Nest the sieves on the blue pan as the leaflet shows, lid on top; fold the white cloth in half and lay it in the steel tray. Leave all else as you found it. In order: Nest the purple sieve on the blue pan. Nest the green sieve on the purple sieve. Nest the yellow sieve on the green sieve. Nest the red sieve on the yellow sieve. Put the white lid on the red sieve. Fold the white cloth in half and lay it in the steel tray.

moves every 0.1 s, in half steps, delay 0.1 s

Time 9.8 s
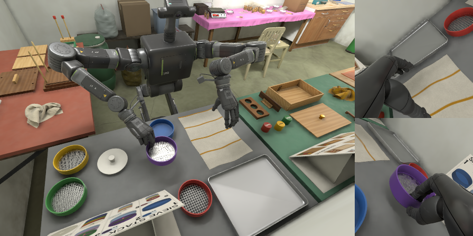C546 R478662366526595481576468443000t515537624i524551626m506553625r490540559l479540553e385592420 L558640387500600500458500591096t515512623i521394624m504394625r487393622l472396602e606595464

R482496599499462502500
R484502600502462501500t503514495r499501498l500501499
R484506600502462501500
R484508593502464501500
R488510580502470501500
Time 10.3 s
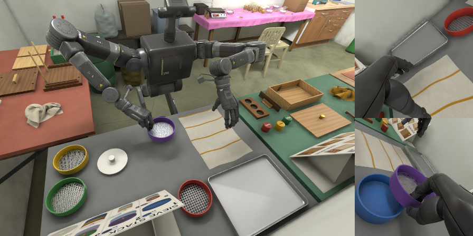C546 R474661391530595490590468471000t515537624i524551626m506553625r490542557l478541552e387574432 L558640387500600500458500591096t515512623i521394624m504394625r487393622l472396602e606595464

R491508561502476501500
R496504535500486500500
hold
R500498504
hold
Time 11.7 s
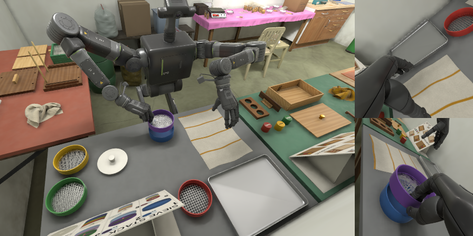C546 R472663401531595494593468483000t515537624i524551626m506553625r490542556l478541552e389570435 L558640387500600500458500591096t515512623i521394624m504394625r487393622l472396602e606595464

R503504499
R502514494
R503522493
R502524494
R503524497
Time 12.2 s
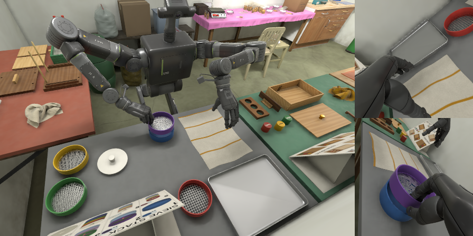C546 R472666400531595495593468483000t515537624i524551626m506553625r490542556l478541552e388573432 L558640387500600500458500591096t515512623i521394624m504394625r487393622l472396602e606595464

R502522501t504515495r500501499l500500499
R501518503
R501512503
R502504501
hold
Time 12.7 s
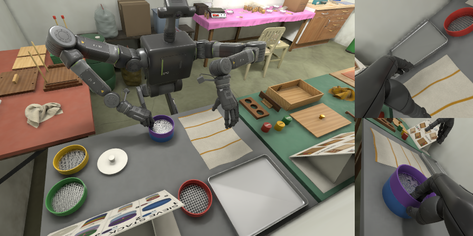C546 R473671399531595494593468483000t515538624i524551626m506553625r490543556l478541551e385580429 L558640387500600500458500591096t515512623i521394624m504394625r487393622l472396602e606595464

hold
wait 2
Rt502507498i499496499m500497499
R498498504t500499500i500499500m500499500
Ri500501500m500501500
R501498503t500499500i500501500m500502500
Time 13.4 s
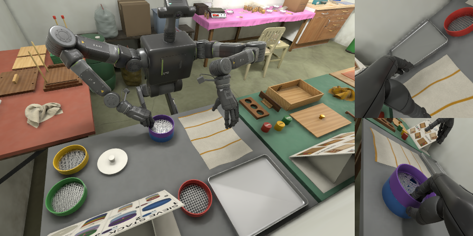C546 R472671399531595494593468483002t515536624i525552626m507554626r490543556l478541551e385580429 L558640387500600500458500591096t515512623i521394624m504394625r487393622l472396602e606596464

Rt500499500i500503500m500503500
Rt500497500i500503500m500503500
Rt500491500i501512499m500509500r500499504l501499503
Rt500487500i499511499m500513500l500499503
Rt500489500i499515500m500513500r500498507l501498506
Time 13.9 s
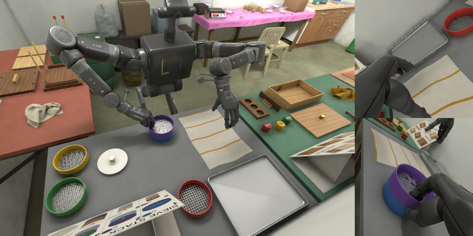C546 R473671399531595494593468483015t515530624i525559626m507561625r490542558l478541552e385580428 L558640387500600500458500591096t515512623i521394624m504394625r487393622l472396602e606595464

Rt500495500l500499503
Ri500506500r500500504
Rr500500502l500500502
R501482503r500500502
R501456503
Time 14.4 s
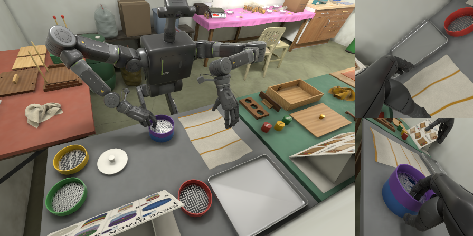C546 R473671399531595494593468483034t515523624i524571625m507571626r490541564l478539557e385580429 L558640387500600500458500591096t515512623i521394624m504394625r487393622l472396602e606595464

R493432495500506500500r500500502l501500502
R480420481500514500500
R466426464500524500500
R454446450500534500500
R446468442500540500500
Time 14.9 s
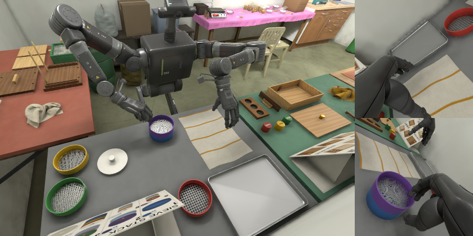C546 R468655394531595491591468472034t515523624i524572625m507571626r490541566l479539559e391564440 L558640387500600500458500591096t515512623i521394624m504394625r487393622l472396602e606595464

R443482441500542500500
R445488441500542500500
R445490441500542500500
R445490440499540502500
R447490440499540502500
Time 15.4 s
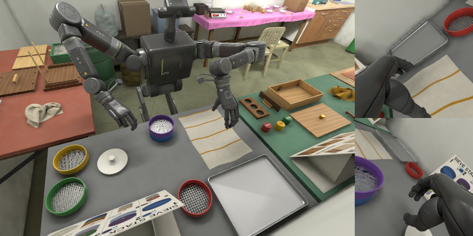C546 R453651377526595481574468441034t515523624i524572625m507571626r490541566l479539559e387564448 L558640387500600500458500591096t515512623i521394624m504394625r487393622l472396602e606596464

R447490440499542502500
R445492441500542500500
R445494441500542500500
R445496440499542502500
R448500439499542502500
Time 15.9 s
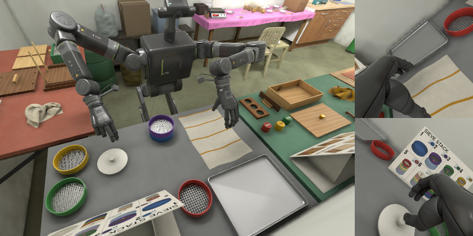C546 R438650361517595473548469418034t515523624i524572625m507571626r490541566l479539559e379573450 L558640387500600500458500591096t515512623i521394624m504394625r487393622l472396602e606595464

R448502439499542502500
R445508440499542502500
R445512440499542502500
R445518440497542501500
R447524440497540501500
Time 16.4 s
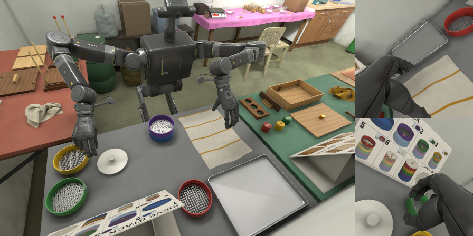C546 R423652345505595470515469406034t515523624i524572625m507571626r490541566l479539559e372590444 L558640387500600500458500591096t515512623i521394624m504394625r487393622l472396602e606596464

R446532438499540502500
R448542439500542500500
R453546447500538500500
R461542459499530502500
R474528474499520502500
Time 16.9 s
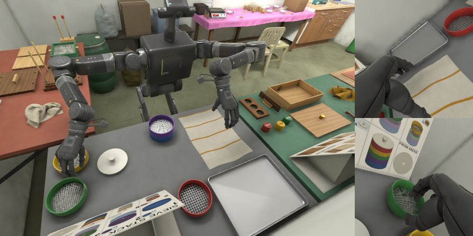C546 R410663329495595470482470406034t515523624i524572625m507571626r490541566l479539559e371613433 L558640387500600500458500591096t515512623i521394624m504394625r487393622l472396602e606596464

R489512489
hold
hold
hold
R501510503t500503500i500498500m500497500
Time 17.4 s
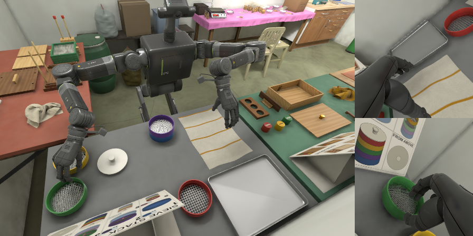C546 R407666327493595470476469408034t515523624i524572625m507571626r490541566l479539559e373622430 L558640387500600500458500591096t515512623i521394624m504394625r487393622l472396602e606595465

R502526501497500501500t500505500i500495500m500494500
R502540501t500505500
R501546503t500505500i500495500m500494500
R501544503t500505500i500495500m500494500
R501534503t500504500i500495500m500494500
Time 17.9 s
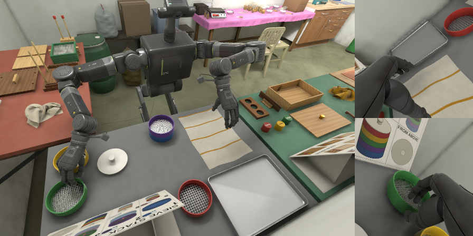C546 R407675327492595469476468408021t515529625i524566625m507564626r490541566l479539559e373625430 L558640387500600500458500591096t515512623i521394624m504394625r487393622l472396602e606596464

R501522503t500504500i500495500m500494500
R501512503t500504500i500495500m500494500
Rt500505500i500495500m500494500
Rt500505500i500495500m500494500
Rt500505500i500495500m500494499
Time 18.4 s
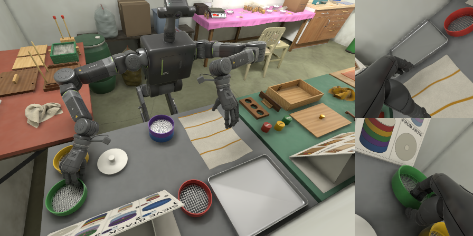C546 R407679326492595469476468408006t515535625i524558625m507556626r490541566l479539559e374628429 L558640387500600500458500591096t515512623i521394624m504394625r487393622l472396602e606595464

Rt500505500i500495500
Rt500501500i500496500m499497499
Rt500506498i499498499m499495498r500500499
Rt501512495i498496497m499493496r500500497l500500497
R501490503t501516494i498495497m499492496
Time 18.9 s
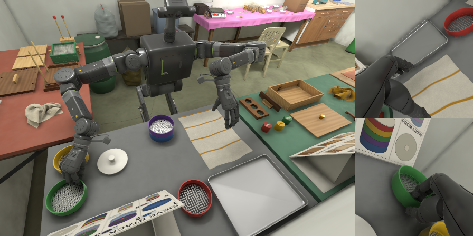C546 R408679326492595469476468408001t515537625i524554626m506553626r490541566l479539559e374628429 L558640387500600500458500591096t515512623i521394624m504394625r487393622l472396602e606596464

R501470503r500500497l501500497
R503442508500496500500i499494498m499491496r500500497l501501498
R512418518499490502500l501501498
R526412531497480501500r500500497l500500498
R540426548500470500500t501514495l500500498
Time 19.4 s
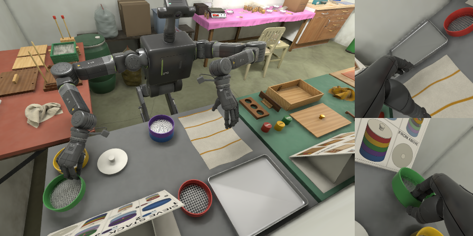C546 R409668328493595469481468407000t515539624i523554625m506553626r490541561l479540555e372621431 L558640387500600500458500591096t515512623i521394624m504394625r487393622l472396602e606595464

R548450560500464500500r500501497l500500498
R553466564500462500500
R553476564501462498500r500501497l500501498
R551482563503460499500
R551486563500460500500
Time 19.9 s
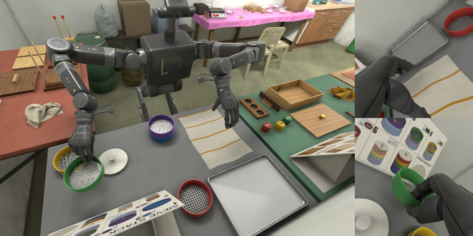C546 R422657343503595468511468406000t515539624i523554625m506553626r490541557l478541552e372596440 L558640387500600500458500591096t515512623i521394624m504394625r487393622l472396602e606596464

R551488563500460500500r500501499l500501499
R553490564501460498500
R552492561501460498500
R552494561500460500500
R552494561500460500500
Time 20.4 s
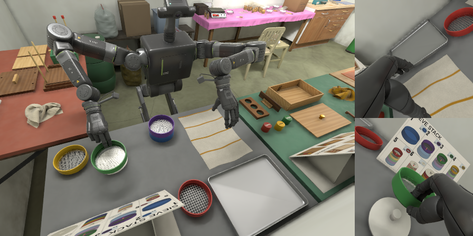C546 R435655359514595472543468415000t515539624i523554625m506553626r490542556l478542551e374584447 L558640387500600500458500591096t515512623i521394624m504394625r487393622l472396602e606596464

R553494564500460500500
R554494562500460500500
R554496562500460500500
R552496561500462500500
R552496561503462499500
